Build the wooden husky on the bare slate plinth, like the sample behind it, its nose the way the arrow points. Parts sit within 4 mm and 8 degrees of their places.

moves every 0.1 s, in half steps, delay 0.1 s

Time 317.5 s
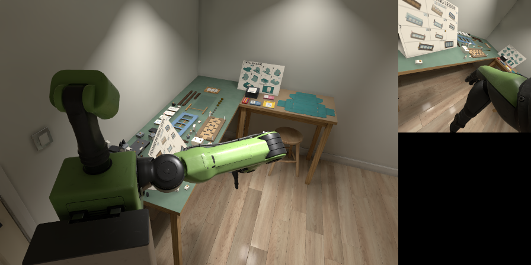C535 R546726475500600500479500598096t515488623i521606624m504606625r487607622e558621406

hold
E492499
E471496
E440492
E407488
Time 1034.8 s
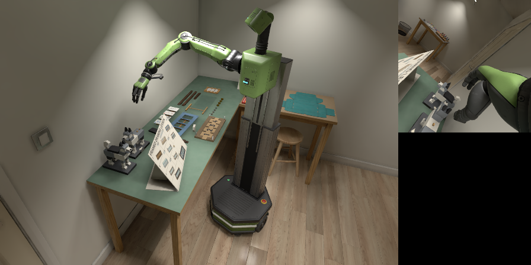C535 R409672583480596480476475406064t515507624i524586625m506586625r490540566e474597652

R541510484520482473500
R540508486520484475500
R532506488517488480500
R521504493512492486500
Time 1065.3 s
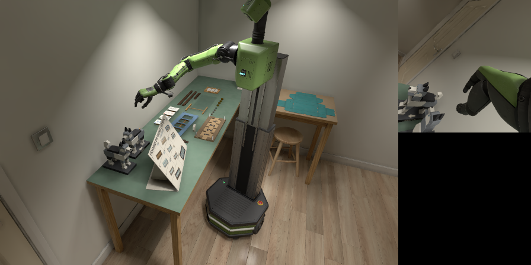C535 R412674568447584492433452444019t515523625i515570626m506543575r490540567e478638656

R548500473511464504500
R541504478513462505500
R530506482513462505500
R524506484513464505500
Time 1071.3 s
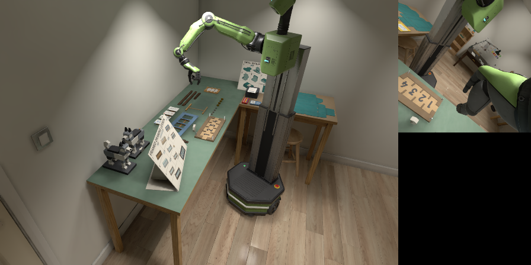C535 R491665641504598480595490469019t515523625i515570626m506543575r490540567e510574680

hold
hold
hold
hold
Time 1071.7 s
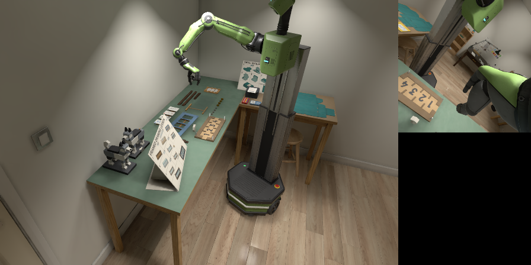C535 R490666640504598480595490469019t515523625i515570626m506543575r490540567e511574680

hold
hold
hold
hold
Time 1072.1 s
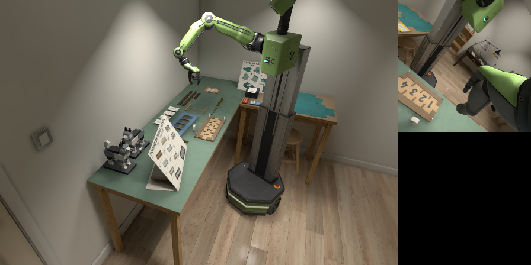C535 R490666641504598480595490469019t515523625i515570626m506543575r490540567e511574680

R500506500
R502512500e500514500
R502522500e500524500
R500530498e500532500
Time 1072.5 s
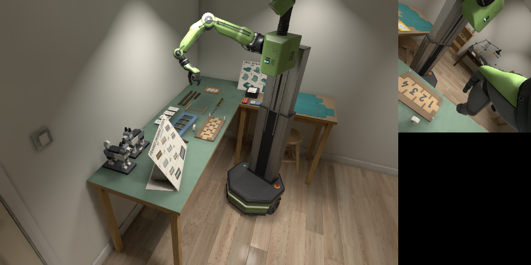C535 R491668641504598480595490469019t515523625i515570626m506543575r490540567e511575680

R498536498e500538500
R500542500e500544500
R500548500e498544500
R500556500e498548498
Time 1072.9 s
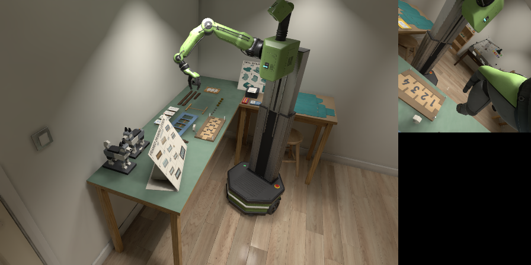C535 R490676641504598480595490469019t515523625i515570626m506543575r490540567e511583680

R500554498e498548498
R500548498e500546500
R498544498e500544500
R500546500e500546500
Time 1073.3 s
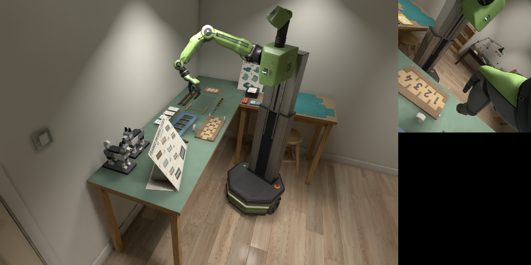C535 R491687641503598481595491470019t515523625i515570626m506543575r490540567e510593680

R500546498e500546500
R500546498e500544500
R498546498e500546500
R498546498e500546500
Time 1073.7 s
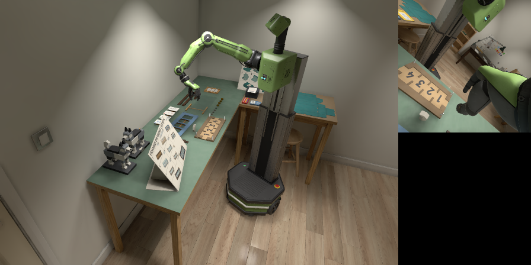C535 R491697641503598481595491469019t515523625i515570626m506543575r490540567e511603680

R500546500e500546500
R500548500e500546500
R500548498e500546500
R500548498e500546500
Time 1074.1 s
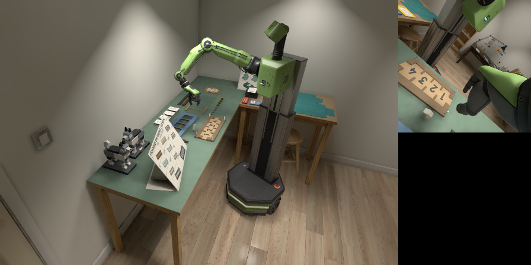C535 R490707641503598481595491469019t515523625i515570626m506543575r490540567e510613680

R500546498e500546500
R498546498e500546500
R498546500e500546500
R500544500e500546500
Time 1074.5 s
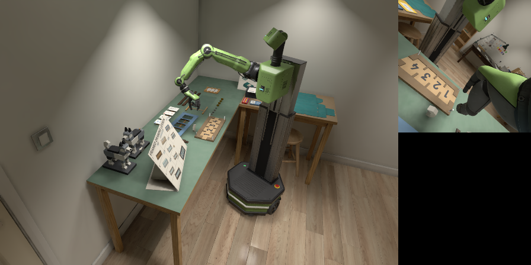C535 R490718641503598481595491469019t515523625i515570626m506543575r490540567e510626680

R500546498e500546500
R500548498e500546500
R500548498e500546500
R500546498e500546500
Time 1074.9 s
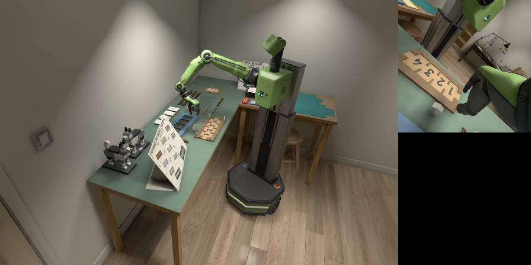C535 R491728641503598481595491469019t515523625i515570626m506543575r490540567e510636680

R500546498e500546500
R500548500e500546500
R498546500e500546500
R498544500e500544500
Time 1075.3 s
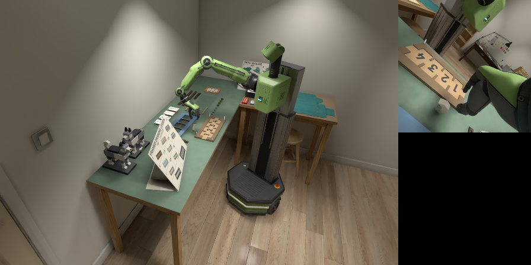C535 R490738641503598481595491469019t515523625i515570626m506543575r490540567e511646680

R500538498e502542500
R500530498e502536502
R500522498e500526500
R500516500e500516500
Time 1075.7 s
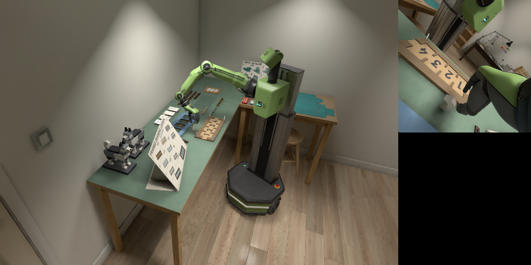C535 R490745641504598480595490469019t515523625i515570626m506543575r490540567e511652680

hold
hold
hold
hold
R500522500502500504500
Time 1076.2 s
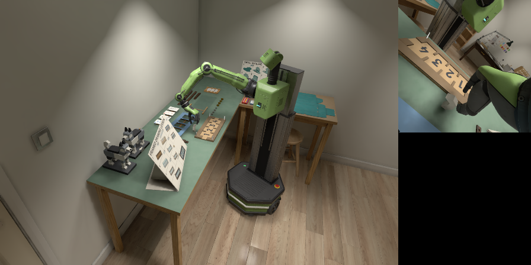C535 R490746641504598480595490469019t515523625i515570626m506543575r490540567e511654680

R500542500504502508500
R502556498503500510500
R502556498503500512500
R502540498504500508500
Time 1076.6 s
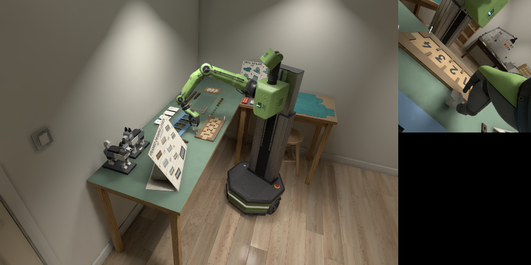C535 R490753641499598482595495469019t515523625i515570626m506543575r490540567e510656678

R500520498502500504500
hold
R500502500
hold
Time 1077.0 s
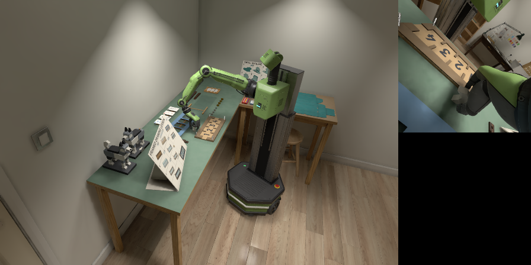C535 R490759641495599484595500469019t515523625i515570626m506543575r490540567e509658677

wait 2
Rt500506500i500495500
Rt500507500i500494500
Rt500507500i500494500
Rt500506500i500494500
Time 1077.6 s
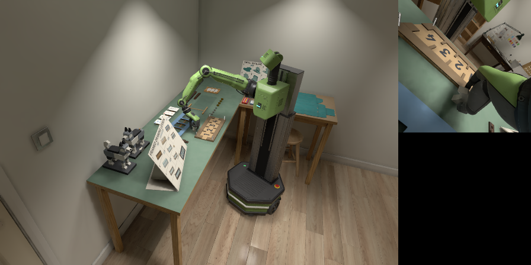C535 R490759641495599484595500469013t515527625i515567626m506543575r490540567e509658677

Rt500506500i500494500
Rt500506500i501493500
Rt500501500
Rt500505498i501494498m500500499r500500499
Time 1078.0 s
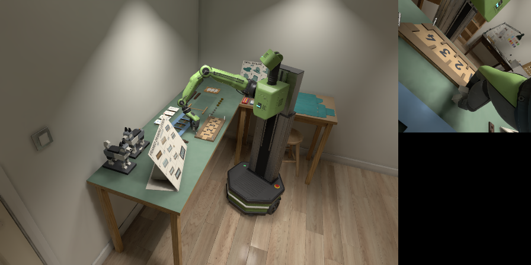C535 R490759641495599484595499469004t515533625i515561626m506543575r490540567e509658677

Rt501510496i501491496m500500497r500500497
Rt502515495i502489495
Ri502489496m500500497r500500497
R502496500t501513496m500500497r500500497
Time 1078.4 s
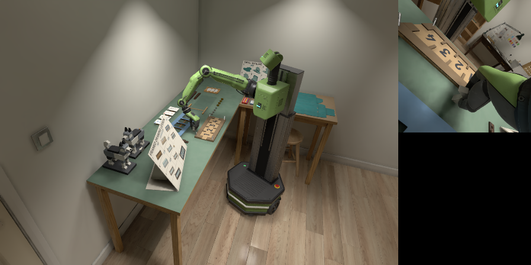C535 R490759641495599484595499469003t515533624i516559625m506543572r490540564e509658677

R502492500m500500497r500500497
R500486502498500498500m500500497r500500497
R500476502498500494500
R498450500497500488500m500500497r500501497
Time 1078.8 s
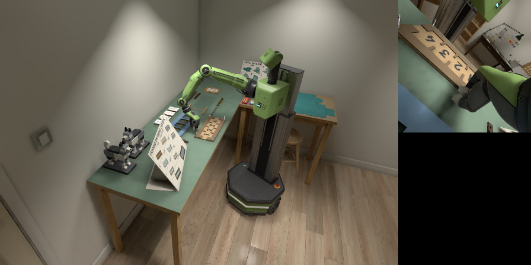C535 R490757641496598483595499469003t515534624i516560625m506544569r490540561e509657677

R496430498495500486500
R498448500497500490500
R500480500m500500497r500501498
hold
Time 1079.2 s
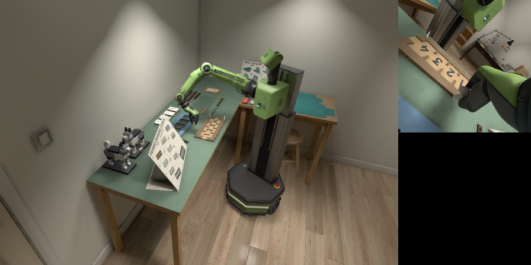C535 R490747641504598481595490469003t515534624i516560625m506544566r490541558e511655680

hold
Rt502512496m500501498r500501499
hold
hold
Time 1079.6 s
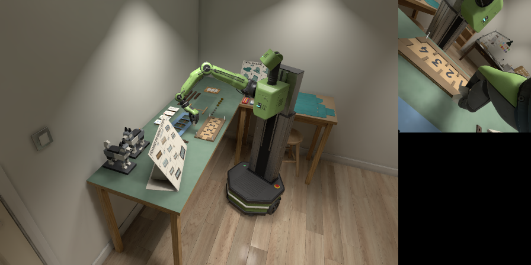C535 R490746641504598481595490469003t515534624i516560625m507544563r490543556e511655680

hold
hold
R502498500e500496500
R502492500e500488500
R500482500e500480500
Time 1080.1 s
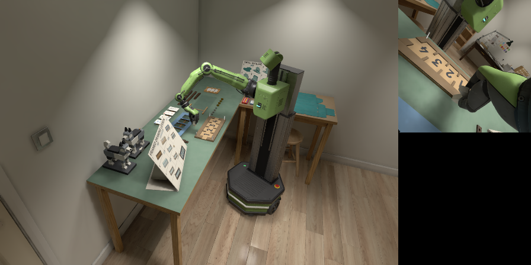C535 R490746641504598481595490469003t515534624i516560625m507545563r490543556e511654680

R500472500e500472500
R500464500e500464500
R502456500e500458500
R502448500e502454502
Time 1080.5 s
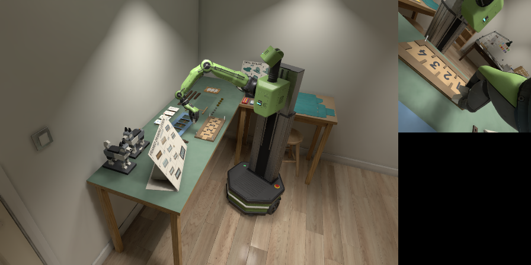C535 R490739641504598481595490469003t515534624i516560625m507545563r490543556e511646680

R502444500e502450502
R500448500e500452500
R500452500e500454500
R500454500e500456500
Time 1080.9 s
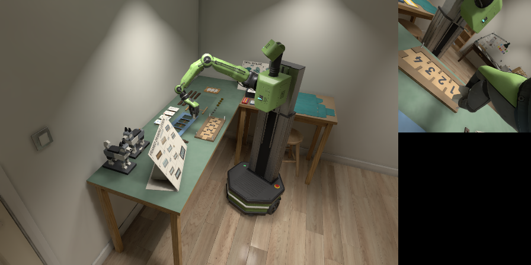C535 R490729641504598481595490469003t515534624i516560625m507545563r490543556e511638680

R502454500e500456500
R502456502e500456500
R502456502e500456500
R500450500e500454500
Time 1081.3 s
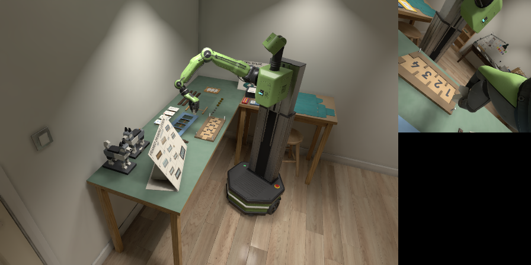C535 R490719641504598481595490469003t515534624i516560625m507545563r490543556e511628680

R500450500e500452500
R502452500e500454500
R502454500e500456500
R502454500e500456500
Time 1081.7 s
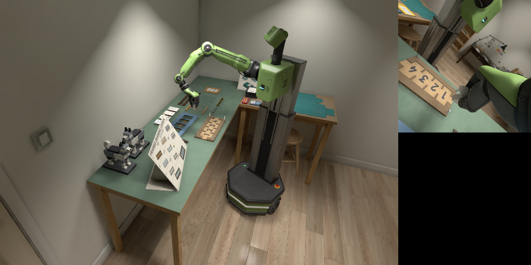C535 R490708640504598481595490469003t515534624i516560625m507545563r490543556e511616680

R502452502e500454500
R502454502e500456500
R500454500e500456500
R500452500e500454500
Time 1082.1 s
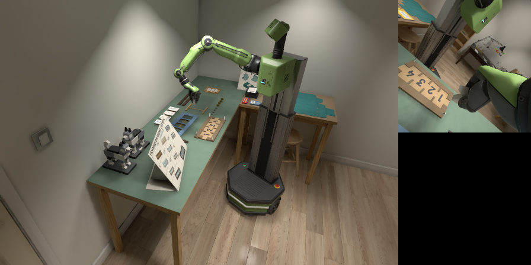C535 R490699641505598481595490469003t515534624i516560625m507545563r490543556e511608680

R502452500e500454500
R502454500t503512497e500454500
R502454500e500456500
R500458500e500456500
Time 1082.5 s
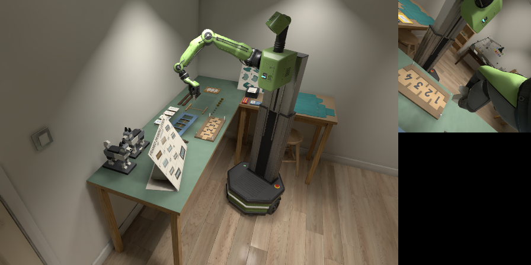C535 R490690641504598481595490469003t516534624i516560625m507545563r490543556e511598680

R500468500e498460498
R502478500e498472498
R502486500e500484500
hold
